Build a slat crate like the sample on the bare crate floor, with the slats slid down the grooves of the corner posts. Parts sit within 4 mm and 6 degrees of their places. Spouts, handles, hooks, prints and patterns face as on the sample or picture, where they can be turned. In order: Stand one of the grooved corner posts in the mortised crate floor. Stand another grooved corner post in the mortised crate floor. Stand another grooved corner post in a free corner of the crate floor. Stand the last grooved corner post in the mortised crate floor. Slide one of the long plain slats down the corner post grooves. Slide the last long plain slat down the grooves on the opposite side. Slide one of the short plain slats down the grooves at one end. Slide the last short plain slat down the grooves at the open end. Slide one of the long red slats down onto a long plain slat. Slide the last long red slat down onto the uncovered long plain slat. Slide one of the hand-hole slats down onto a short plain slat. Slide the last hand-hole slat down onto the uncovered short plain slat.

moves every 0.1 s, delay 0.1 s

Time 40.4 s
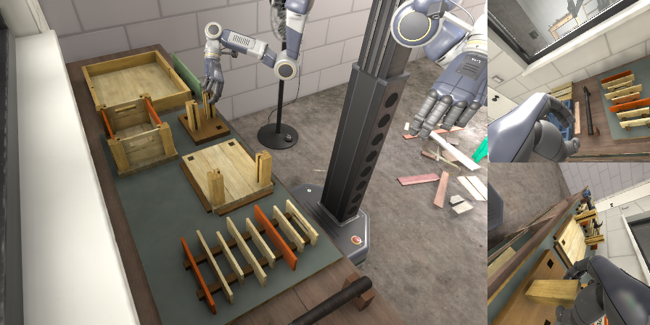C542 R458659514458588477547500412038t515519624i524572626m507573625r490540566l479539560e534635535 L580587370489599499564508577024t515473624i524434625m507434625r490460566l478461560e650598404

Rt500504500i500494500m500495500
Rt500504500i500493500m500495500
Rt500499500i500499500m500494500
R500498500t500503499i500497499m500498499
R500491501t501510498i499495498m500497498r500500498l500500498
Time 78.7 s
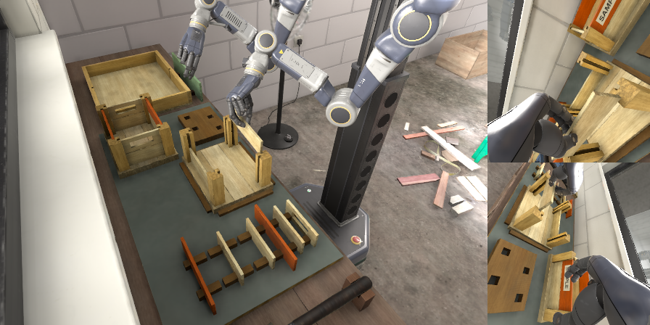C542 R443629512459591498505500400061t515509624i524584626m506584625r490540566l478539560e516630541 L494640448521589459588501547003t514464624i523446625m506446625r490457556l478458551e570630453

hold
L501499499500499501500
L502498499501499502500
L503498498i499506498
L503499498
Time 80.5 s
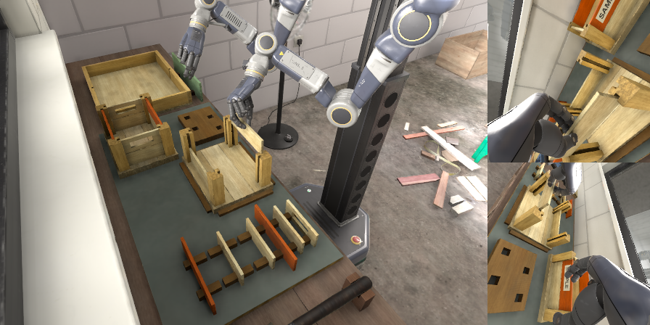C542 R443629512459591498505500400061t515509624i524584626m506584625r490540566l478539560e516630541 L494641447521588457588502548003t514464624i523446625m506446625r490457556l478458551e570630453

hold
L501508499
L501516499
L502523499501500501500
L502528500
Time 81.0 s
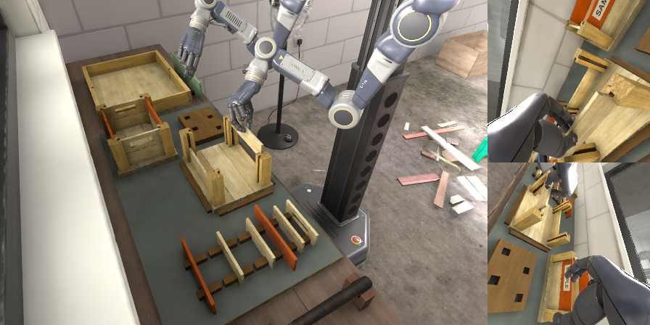C542 R443629512459591498505500400061t515509624i524584626m506584625r490540566l478539560e516630541 L494648447521588458588502548003t514464624i523446625m506446625r490457556l478458551e573632451

L501529500
L501529500501500501500
L501529499
L501527499501500501500
L502521500
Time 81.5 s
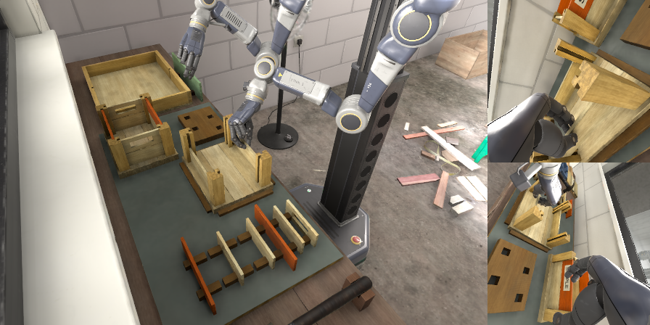C542 R443629512459591498505500400061t515509624i524584626m506584625r490540566l478539560e516630541 L494664447520589459588503548003t514464624i523446625m506446625r490457556l478458551e577633449

L502513500
L501506500
hold
hold
hold
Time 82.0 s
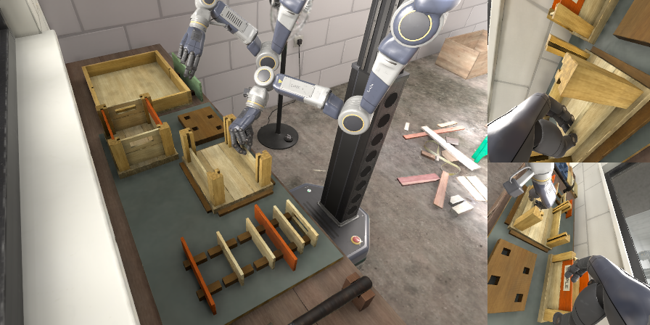C542 R443629512459591498505500400061t515509624i524584626m506584625r490540566l478539560e516630541 L494667447520589459588503548003t514464624i523446625m506446625r490457556l478458551e578633448

L501500500t501493498i500503499m500504498
Lt501500500i500499500m500501500
Lt500502500i500498500m500498500
Lt500503500i500497500m500497500
L502498500t500503500i500496500m500496500
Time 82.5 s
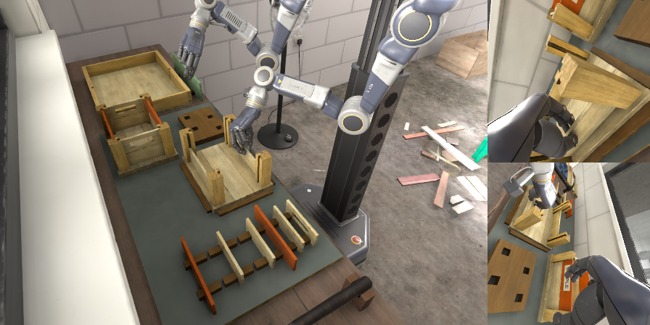C542 R443629512459591498505500400061t515509624i524584626m506584625r490540566l478539560e516630541 L494668447520589459588503548008t514466624i524444625m506444625r490457556l478458551e578633448

L501495499t500507500i500491500m500490500r500501502l500501501
L501487499t501506500i500491500r500503503l501503503
L501478500t501504500m500493500r500502506l500501504e497499507
L501465500r500501504l501502504
L502455499r500500503l501501506
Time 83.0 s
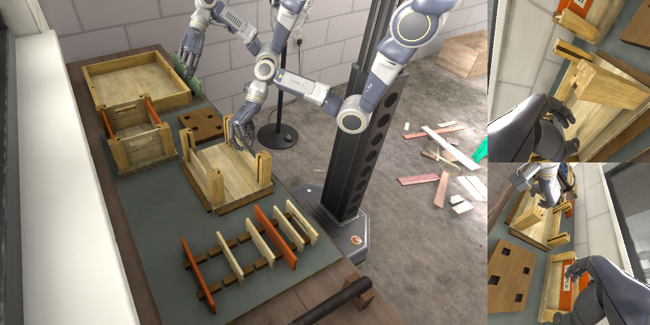C542 R443629512459591498505500400061t515509624i524584626m506584625r490540566l478539560e516630542 L494658447520589459588503548024t515473624i524434625m506434625r490460561l478460555e577633450

L502451495r500500502
L503454489r500500502
L504469472501499500500r500500502
L506487456r500500502l500500501
L508497449501500500500r500500502
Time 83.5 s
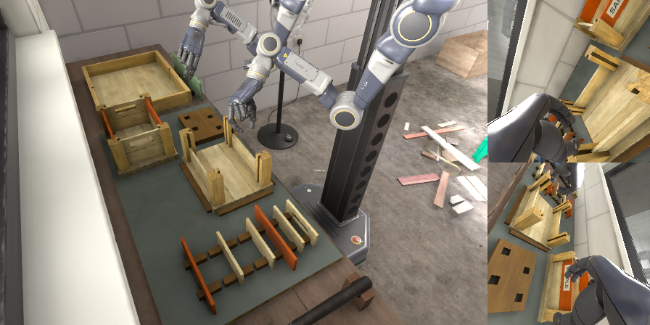C542 R443629513459591498505500400061t515509624i524584626m506584625r490540566l478539560e516630542 L496639436520590460587502549024t515473624i524434625m506434626r490460564l479461559e573632450

L508501448501500500500r500500502
L507502448
L507501449501500500500
L507501449
L507502448
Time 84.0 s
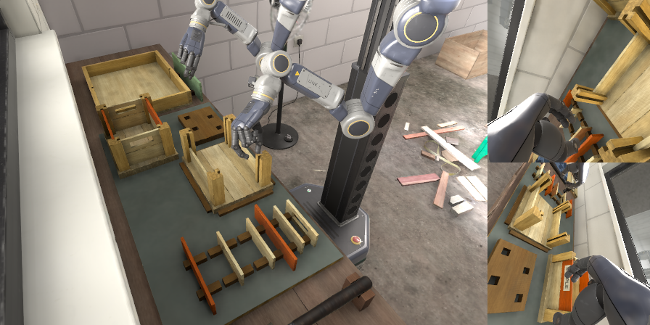C542 R443629512459591498505500400061t515509624i524584626m506584625r490540566l478539560e516630542 L500640407520590462587500549024t515473624i524434625m506434626r490460566l479461560e578634443

L508503449501499501500
L508505450
L507511453
L506518457
L505526463501500500500
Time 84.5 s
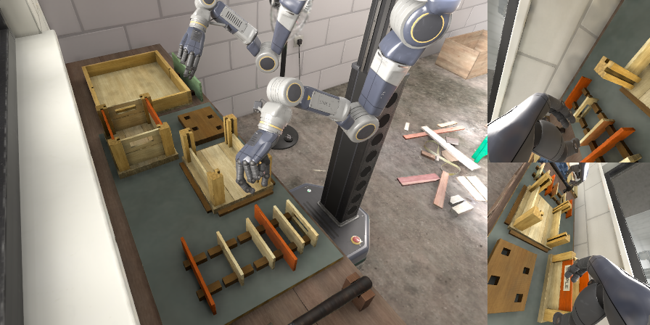C542 R443629512459591498505500400061t515509624i524584626m506584625r490540566l478539560e516630542 L504645381520591464587500549024t515473624i524434625m506434626r490460566l479461560e578634440

L505531468
L505534474
L504535478
L503529484
L503521489
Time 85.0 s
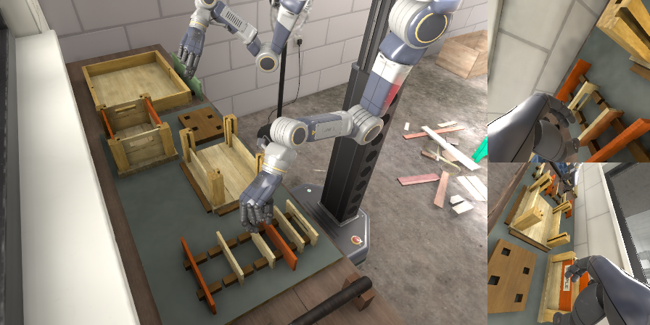C542 R443629512459591498505500400061t515509624i524584626m506584625r490540566l478539560e516630542 L506663367521591465587499549024t515473624i524434625m506434626r490460566l479461560e580635438

L502511494
hold
hold
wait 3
L500499501
hold
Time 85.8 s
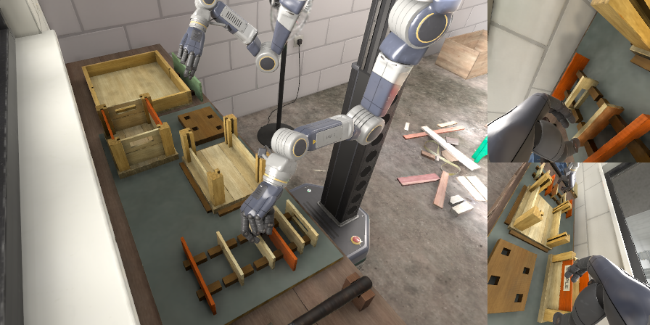C542 R443629512459591498505500400061t515509624i524584626m506584625r490540566l478539560e516630542 L506666365520591465587500549024t515473624i524434625m506434626r490460566l479461560e581635438

hold
hold
L501508500t500495500i500505500m500505500
L501515501
L501516501t500495500i500505500m500506500
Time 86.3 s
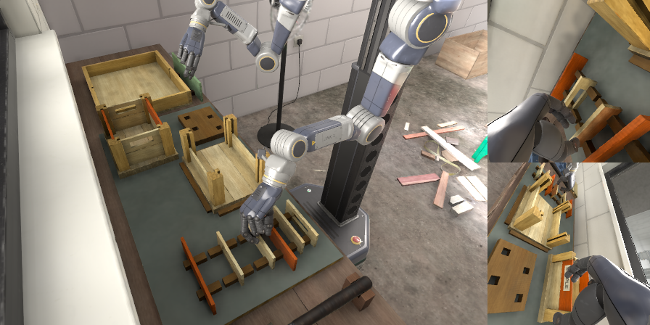C542 R443629512459591498505500400061t515509624i524584626m506584625r490540566l478539560e516630542 L506669365520591465587500549018t515470624i524437626m506437626r490460566l479461560e581635438

L501513500t500496500i500505500m500506500
L501508500t500496500i500505500m500506500
L501503500t500496500i500506500m500506500
L501501500t500496500i500506500m500506500
Lt500499500i500506500m500501500
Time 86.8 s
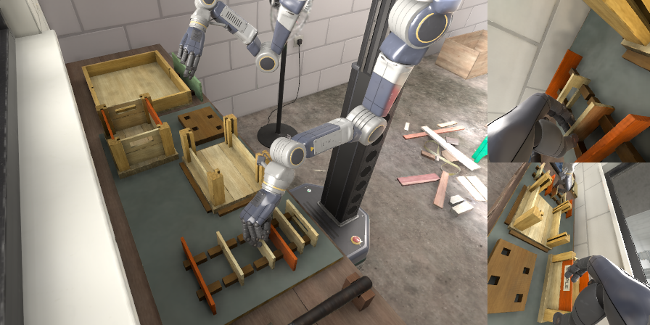C542 R443629512459591498505500400061t515509624i524584626m506584625r490540566l478539560e516630542 L506673366520591465587500549006t515465625i524444626m506445626r490460566l479461560e582635438

Lt501497499i500502499m500502499
L501499500t501491497i499503498m500504497r500500499l500500498
L501490500t502485495i498505497m500506497r500500497l501500497
L501478500t501484495m500507497e493498503
L501467500i498507498m499507497r500500497l501499497
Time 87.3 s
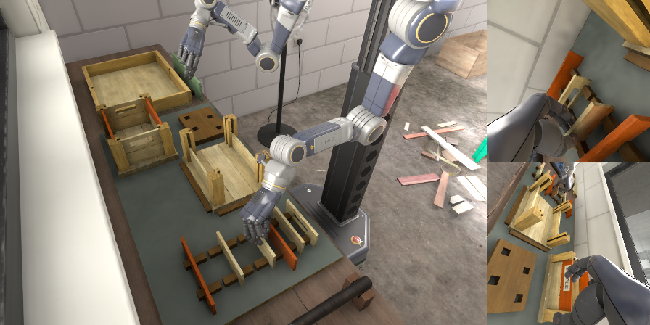C542 R443628512459591498505500400061t515509624i524584626m506584625r490540566l478539560e516630542 L506669365520591465587500549004t515464624i524445625m507446625r490460563l479461557e581635439

L500459502500501501500r500500497
L497458512500505501500i499508497l500500498
L492461523500511500500t501487495r500500497l500500498
L488465532500515500500
L486469537500517500500i498507497r500499497l500499498
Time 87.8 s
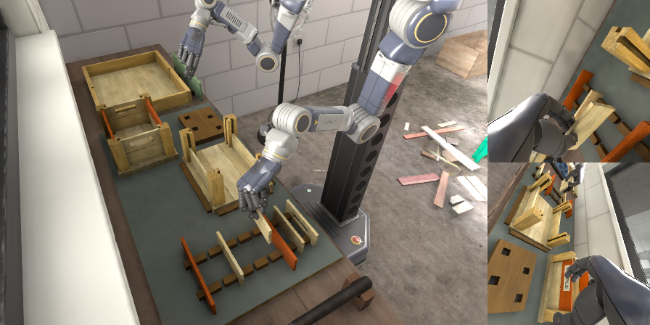C542 R443629512459591498505500400061t515509624i524584626m506584625r490540566l478539560e516630541 L502647374514591462593501536003t515464624i524446625m506446626r490460560l479460554e577634439

L485471539500518500500
L485472539500518500500
L486476538500518501500r499499498l500499498
L486482538500518501500
L486489538500518500500
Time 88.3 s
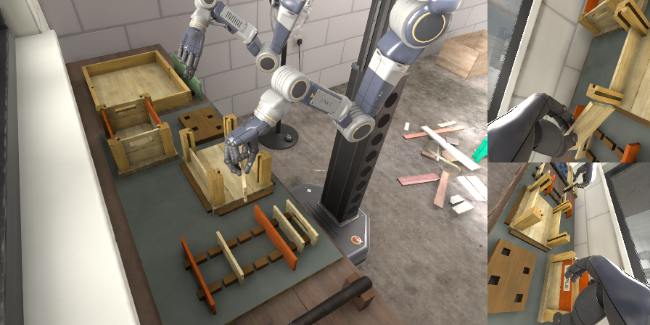C542 R443629512459591498505500400061t515509624i524584626m506584625r490540566l478539560e516630541 L492634396499591459600502502003t515464624i524446625m506446626r490458557l478459551e573633440

L485496539500518500500
L485499538500518501500r500498499l500499500
L486500538500518501500
L486500538501518500500
L486500538501518501500e492498506
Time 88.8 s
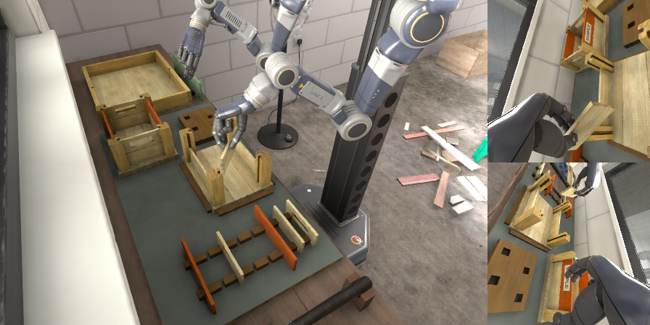C542 R443629512459591498505500400061t515509624i524584626m506584625r490540566l478539560e516630541 L482633417485591461594502467003t515464624i524446625m506446626r490457556l478458551e571632441

L486500538500518501500e492497506
L485500538500518501500
L485500537500518501500
L486500537500518501500
L486499537500519501500
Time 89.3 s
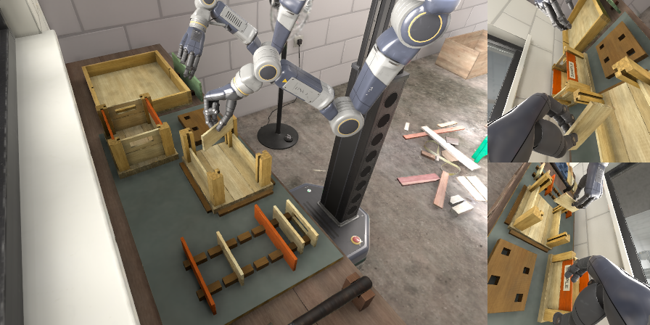C542 R443629512459591498505500400061t515509624i524584626m506584625r490540566l478539560e516630541 L472633439471591469577502437003t515464624i524446625m506446626r490457556l478458551e566630443

L486500537500519500500
L486500536500518500500
L486500534500516501500
L490501527501513501500
L494503518501509501500
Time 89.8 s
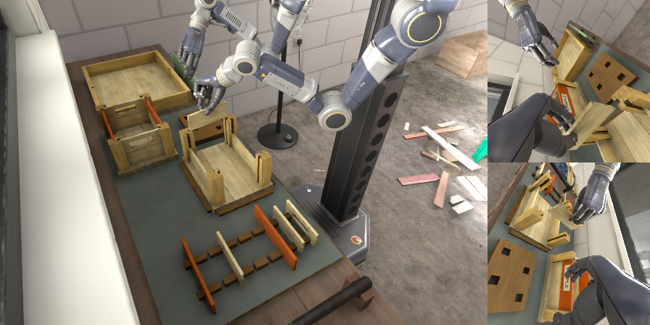C542 R443629513459591498505500400061t515509624i524584626m506584625r490540566l478539560e516630542 L463634458463591479553503415003t515464624i524446625m506446626r490457556l478458551e558627444

L498502509500505501500
hold
L501499499
hold
L502500499
L504503500499500502500
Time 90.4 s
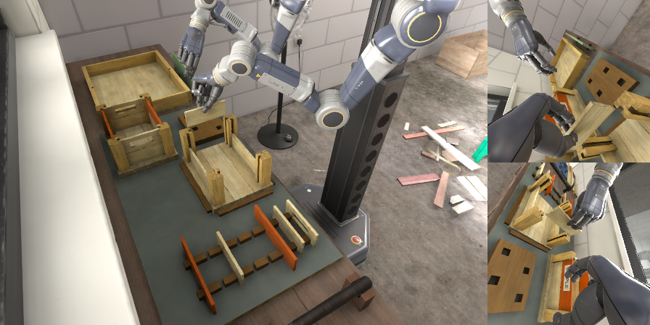C542 R443629512459591498505500400061t515509624i524584626m506584625r490540566l478539560e516630541 L462635460461590481549503413003t515464624i524446625m506446626r490457556l478458551e558626444

L506506501498501505500
L506506501
L503505500
L501504499
L501504499
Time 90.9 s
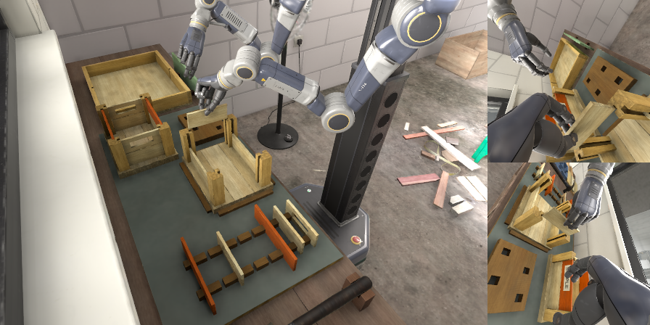C542 R443629512459591498505500400061t515509624i524584626m506584625r490540566l478539560e516630541 L463638461457588480548503413003t515464624i524446625m506446626r490457556l478458551e562628444

L502503500
L503502501
L503502500
L502502499501500499500
L501503499501500498500
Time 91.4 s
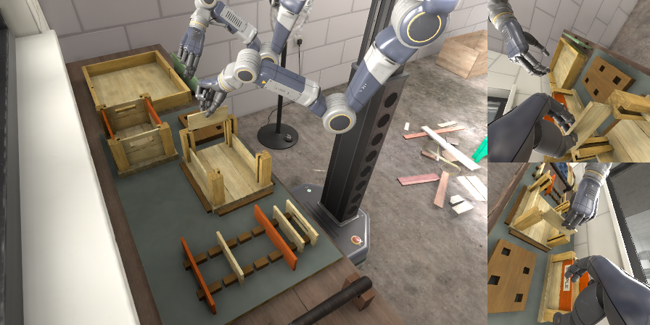C542 R443629512459591498505500400061t515509624i524584626m506584625r490540566l478539560e516630541 L464640461458588480549503413003t515464624i524446625m506446626r490457556l478458551e563629444

L500502499501500498500
L500501499
hold
hold
hold
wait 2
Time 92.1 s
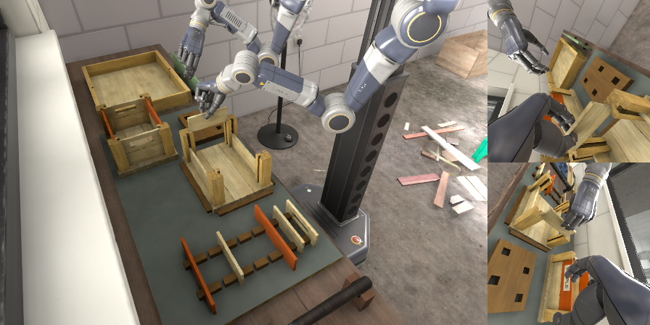C542 R443629512459591498505500400061t515509624i524584626m506584625r490540566l478539560e516630541 L463640461460589481549503413003t515464624i524446625m506446626r490457556l478458551e562629444

L502499500
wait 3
L501508499e502501503
L501517499
L502524499501500499500
L502528498
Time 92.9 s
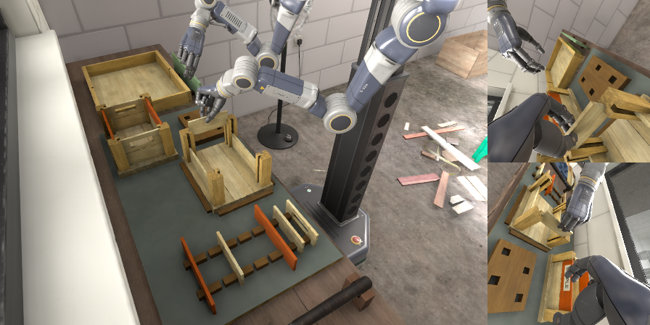C542 R443629512459591498505500400061t515509624i524584626m506584625r490540566l478539560e516630542 L463647461460590481549504413003t515464624i524446625m506446626r490457556l478458551e564630444

L501529498500501499500
L501530499
L501529499m500508496
L502528499501500500500
L502521499
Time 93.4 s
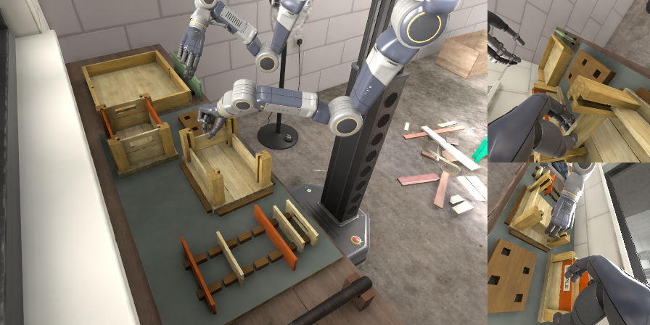C542 R443629512459591498505500400061t515509624i524584626m506584625r490540566l478539560e516630542 L464664460461591482548503412003t515464624i524446625m507446626r490457556l478458551e568631443

L501514499
hold
L502501500
hold
hold
Lt501493498i499503499m499504498
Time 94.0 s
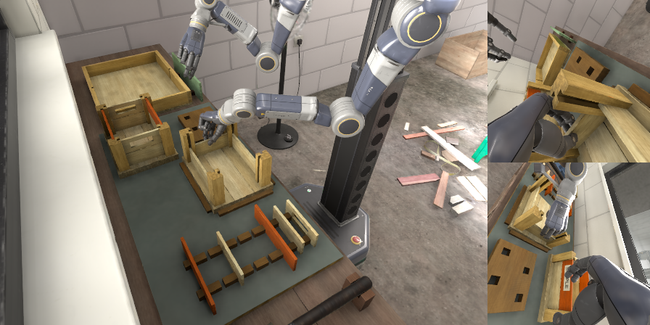C542 R443629512459591498505500400061t515509624i524584626m506584625r490540566l478539560e516630542 L464667460461590483548504412004t515464624i524445626m506445626r490457556l478458551e569632443

L502500499t500499500i500500501m500501500
Lt500502500i500498500m500498500
L501500500t500503500i500497500m500497500
L501499500t500504500i500496499m500496500
L501495500t500508500i500491500m500490500r500501502l500501501
L501486500t500506500i500491500r500504504l501502505
L502476500r500501505l500501503
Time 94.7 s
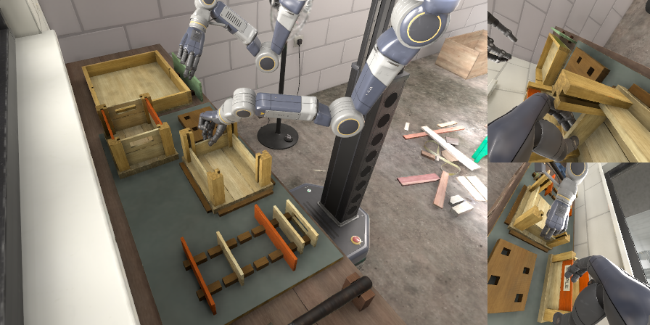C542 R443629512459591498505500400061t515509624i524584626m506584625r490540566l478539560e516630542 L464665460461591483548504412021t514472624i524437625m507436626r490458557l478459552e568631443

L502463499t501501500r500501503l501502505
L501453499r500500506l501501504
L503449496500498500500e485493505
L508453491500495499500e488494505
L515471482500490499500r500500502l500500502
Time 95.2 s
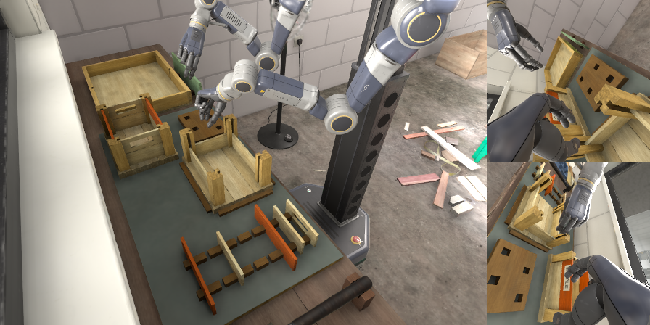C542 R443629512459591498505500400061t515509624i524584626m506584625r490540566l478539560e516630542 L465641458462591481551504414024t515473624i524434625m507434626r490459565l479461558e563629444

L520489472500484500500
L523498468500482499500
L524500468500482499500
L523501469500481500500
L522501470500481500500
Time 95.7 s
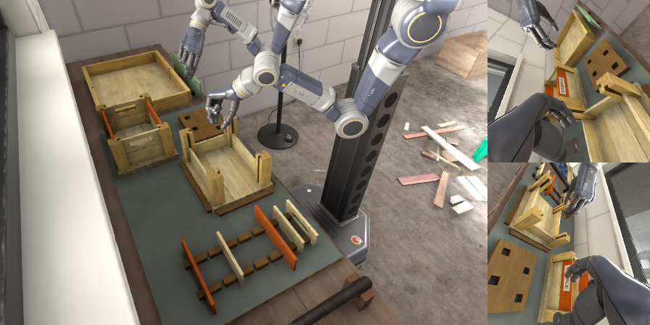C542 R443629512459591498505500400061t515509624i524584626m506584625r490540566l478539560e516630541 L477639442471591470576503436024t515473624i524434625m507434626r490460566l479461560e574633442

L522501469500482499500
L523501468500482499500
L523501469500482499500
L522501469500482499500
L522501468500482499500
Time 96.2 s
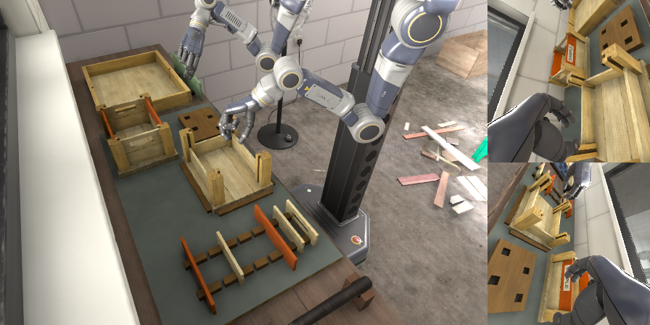C542 R443629512459591498505500400061t515509624i524584626m506584625r490540566l478539560e516630542 L490639424484591463594502466024t515473624i524434625m507434626r490460566l479461560e584635441

L522501468500481500500
L522501469500481500500
L523500469500482499500
L523501468499482499500
L522501468499482499500
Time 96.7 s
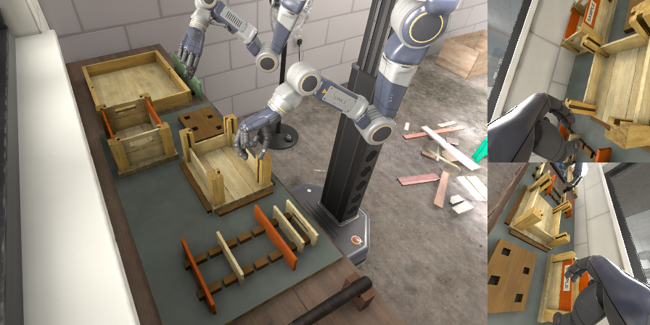C542 R443629512459591498505500400061t515509624i524584626m506584625r490540566l478539560e516630542 L503640407499591460600502501024t515473624i524434625m507434626r490460566l479461560e591636440

L522501468500482499500
L522503467500482499500
L523509467500482500500
L523516467500483500500
L521525470500486499500
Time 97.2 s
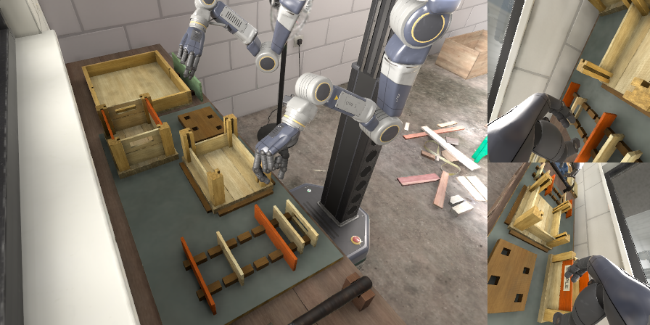C542 R443629512459591498505500400061t515509624i524584626m506584625r490540566l478539560e516630542 L516644389514592462594501535024t515473624i524434625m507434626r490460566l479461560e596636440

L519531474500489499500
L516535478499492500500
L514536482499494500500
L511531486500496500500
L508523490500498501500
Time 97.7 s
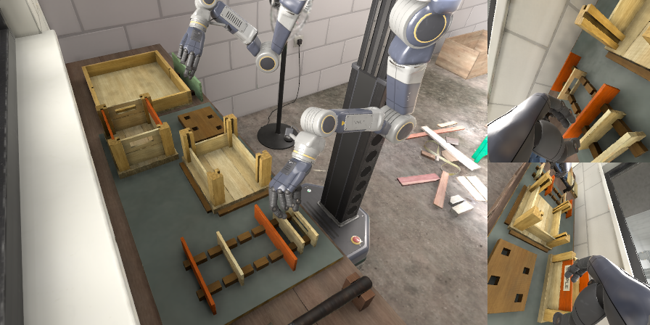C542 R443628512459591498505500400061t515509624i524584626m506584625r490540566l478539560e516630542 L525663377520591465587500549024t515473624i524434625m507434626r490460566l479461560e605635441

L504512495500499501500
hold
hold
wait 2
L501507500t500497500i500504500m500505499
L501515500t500496500i500505500m500506499
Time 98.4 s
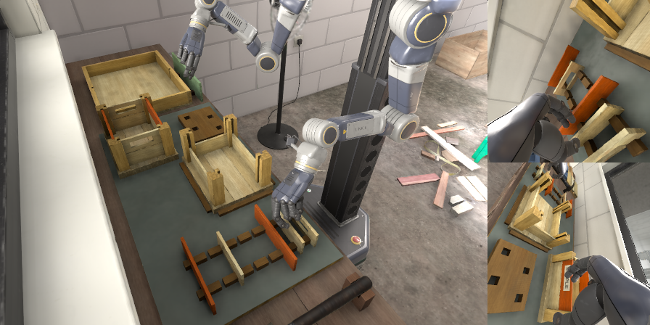C542 R443629512459591498505500400061t515509624i524584626m506584625r490540566l478539560e516630542 L526666376520591465587500549024t515473624i524434625m507434626r490460566l479461560e606635441

L501516500t500496500i500505500m500506500
L501513500t500496500i500506500m500505500
L501508500t500497500i500505500m500505500
L501503500t500497500i500506500m500505500
Lt500496500i500506500m500505500
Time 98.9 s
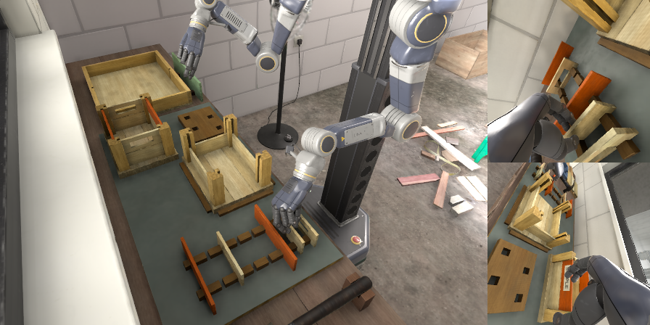C542 R443629512459591498505500400061t515509624i524584626m506584625r490540566l478539560e516630542 L526673376520591465587500549010t515467624i524442626m507443625r490460566l479461560e607635441

Li500506500m500505500
Lt499500500i500503500m500501500
L501499500t500494498i499503498m499502498r500500499l500500499
L501490500t501488496i498504497m499504497r500500497l501500497
L501478500t502485495i498506497m499506497
